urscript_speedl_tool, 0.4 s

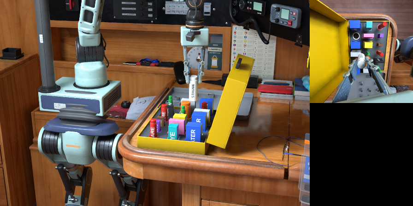R 135 498 1658, 0 100 1, -100 0 0, 30. Base. Camera 720, 0 34 94, 100 1 0

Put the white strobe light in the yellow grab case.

speedl(in_tool([0.212, -0.013, 0.037, 0.00, 0.00, 0.00]), a=5)
rq_move(210)
set_base([0.000, 0.000, 0.000])
